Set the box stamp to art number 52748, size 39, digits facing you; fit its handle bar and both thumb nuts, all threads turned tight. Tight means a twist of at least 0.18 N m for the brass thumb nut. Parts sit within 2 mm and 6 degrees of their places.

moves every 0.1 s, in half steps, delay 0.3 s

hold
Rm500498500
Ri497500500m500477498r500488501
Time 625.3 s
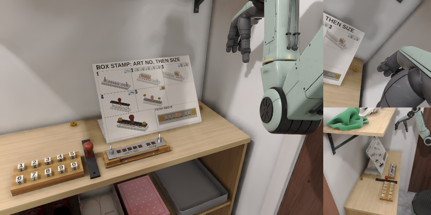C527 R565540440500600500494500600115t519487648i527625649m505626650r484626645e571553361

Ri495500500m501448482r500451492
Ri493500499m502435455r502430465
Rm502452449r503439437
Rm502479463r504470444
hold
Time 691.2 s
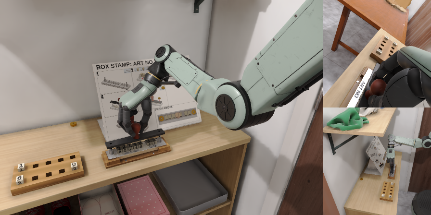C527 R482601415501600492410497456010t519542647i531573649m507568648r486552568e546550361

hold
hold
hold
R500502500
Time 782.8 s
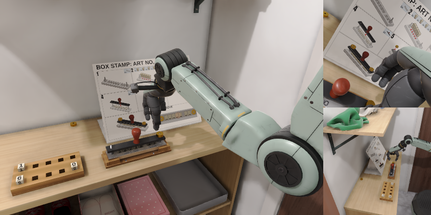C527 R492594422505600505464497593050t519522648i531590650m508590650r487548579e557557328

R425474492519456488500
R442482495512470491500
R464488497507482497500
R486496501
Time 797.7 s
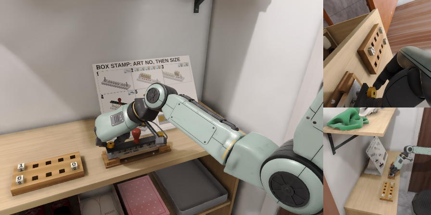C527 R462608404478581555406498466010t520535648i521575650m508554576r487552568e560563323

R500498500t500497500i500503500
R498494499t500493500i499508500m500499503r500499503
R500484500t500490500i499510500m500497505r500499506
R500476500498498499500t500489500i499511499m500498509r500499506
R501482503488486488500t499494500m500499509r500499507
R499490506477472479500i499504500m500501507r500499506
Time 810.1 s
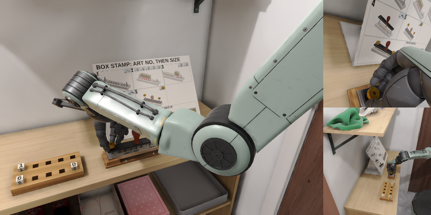C527 R463608405500600498525502597027t520532648i531579650m508578649r487550572e534556333

R500500500501432503500r500500503
R499500502499434502500
R499500502499438502500
R497500501501440503500
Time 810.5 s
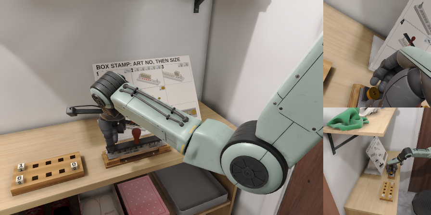C527 R463608405501600498472502596028t520532648i531580650m508580649r487549579e545560329

R498502499501442503500
R500502500499442502500
R500500500497442501500
R499500502497442501500
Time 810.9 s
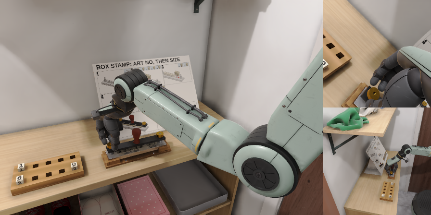C527 R463608405502600499428502569028t520532648i531580650m508580649r487548580e550561330

R499500502499440502500
R497500501499436502500
R498500499497434501500
R498498499498434499500
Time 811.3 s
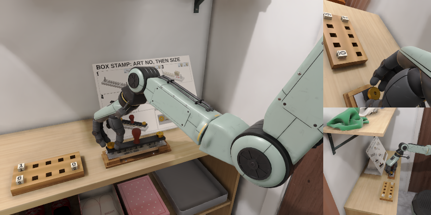C527 R463608405502600500406502535028t520532648i531580650m508580649r487548580e549559336

R499498502500432500500
R499500502497430501500
R500500500497430501500
R498498499498430499500
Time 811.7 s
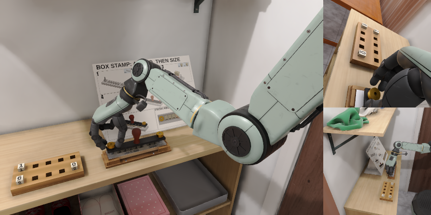C527 R462608405502600502401502485028t520532648i531580650m508580649r487548580e543555346

R498498499498430499500
R498498499498430499500
R501498498498430499500
R501498498499438497500
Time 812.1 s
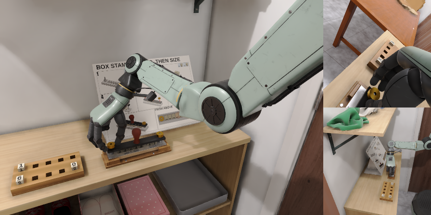C527 R462609405501600502423502436028t520532648i531580650m508580649r487548580e534545359

R500498500499452497500
R500496500498470499500
R500496500500488500500
hold
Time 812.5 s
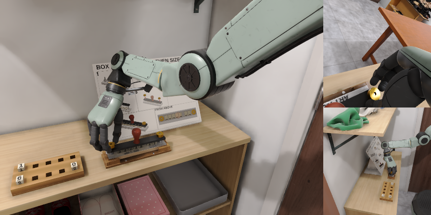C527 R462609405500600502460502408028t520532648i531580650m508580649r487548580e523532369

hold
R500502500500504500500t500501500i499499500m501499500
R500504500500506500500t500504500i499496500m501496500
R500502500500506500500
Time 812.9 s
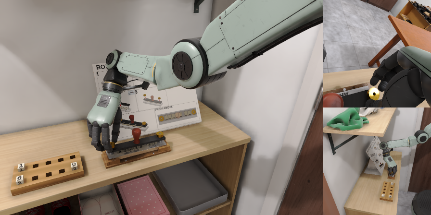C527 R462608405500600502465502406028t520532648i531580650m508580649r487548580e522530370

Rt500499500i500496500m500496500
R501500498500502500500t500502500i500501500m499500500
Rt501511498i500497499m499497499r500500498
R500500500500502500500t502520495i499493498m499493497r500500496
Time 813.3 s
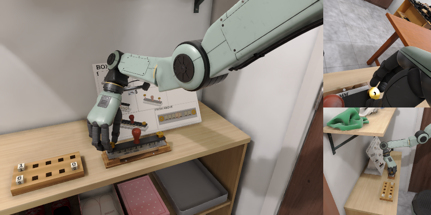C527 R462609405500600502462502408023t520534649i530576650m509576649r487548580e522531370

R500500500500504500500t502524492i499490497m500491496
R499500497500510500500t502518494i499493498m500495498r500500496
R499498497498518499500t502518494i499490497m500494498r500500497
R499498497500532500500t503516495r500500497
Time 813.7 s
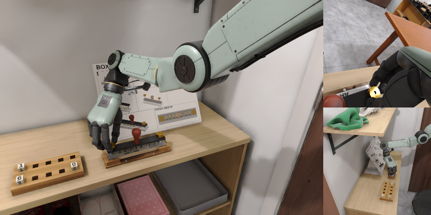C527 R462609405500600502460502408017t519538648i531575649m508572648r487548576e523532369

R499500497500548500500i498491498m500495499r500501497
R501500498500560500500t503515496i498492498r500501497
R500500500499566502500t503514496i498493498m500496499r500501497
R501500498499568502500t503513497i499493498m500497499r500501497
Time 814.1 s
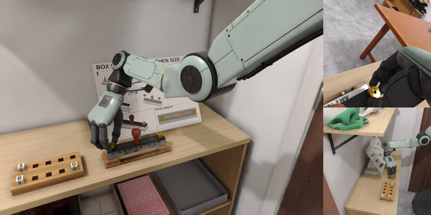C527 R462609405502600501435502424017t519538648i531575650m508572649r487549572e529539365

R501500498502570501500t503511497i499494498
R500500500502570501500t502510497m500498499r500501498
R500500500500568500500t502509498i499495499r500502499
R500500500500568500500m500499499
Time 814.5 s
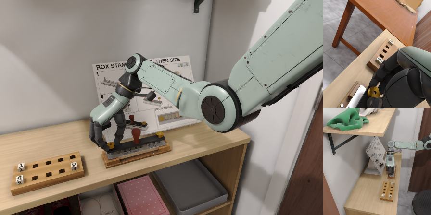C527 R462609405502600501408502461017t519537648i531575650m508572649r487550569e539550353

R500500500502570501500m500498499
R500500500502568501500
R500500500502566501500t503508498i499495498
R500500500500564500500i499496498
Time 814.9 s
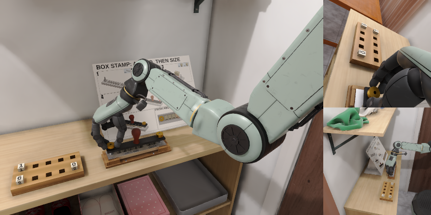C527 R463609405502600499402502518018t519537648i530575650m508573649r487552568e546557341

R500500500500560500500m500499499
R500500500503560499500
R500500500503560499500t502510498i499494499m500498500
R500500500500560500500t502513496i499493498m500496499
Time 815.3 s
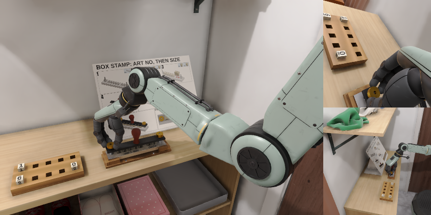C527 R463609405501600498421502561018t520537648i530575649m508573648r487552568e550560332

R500500500500560500500i499492498
R500500500501560498500t502513497m500495499
R500500500501562498500t502512497m500496499
R500500500501564498500t502511497
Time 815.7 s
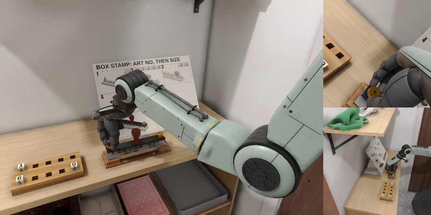C527 R463609405500600497451502587017t520537648i530575650m508573649r487552568e548561329

R500500500501566498500t502510498i499494499m500498499
R500500500498568499500t502509498
R500502500498568499500
R500502500499568497500t502507498i499496498m500499499
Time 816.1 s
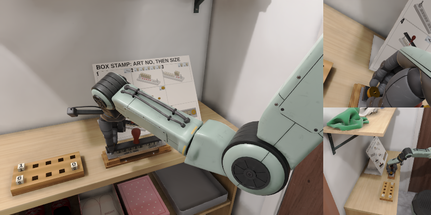C527 R463609405499600498498502600017t520537648i530575650m508572649r487552568e541559330

R500500500499568497500t502506499i500496499
R502502501499568497500i500497499m499500500r500499500
R502502501498568499500t502508498i500496499r500499501
R500500500498568499500m500499500
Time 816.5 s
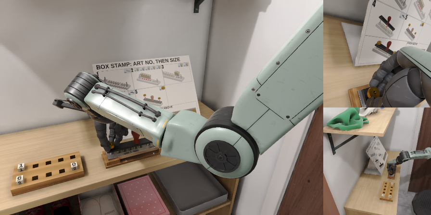C527 R463609405498600499548502588018t519536649i530575650m508572649r487552568e528553335

R502500501498568499500t503508498r499500500
R502502501497566498500
R502500501497556498500
R502500501498542499500
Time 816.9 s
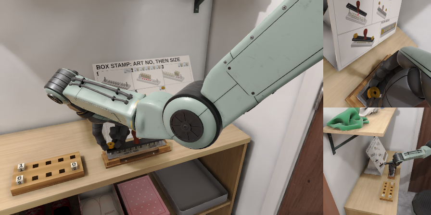C527 R463609405497600500588502547018t519536649i531574650m508573649r486551568e515542343

R503500499498524499500
R503500499497510501500
hold
hold
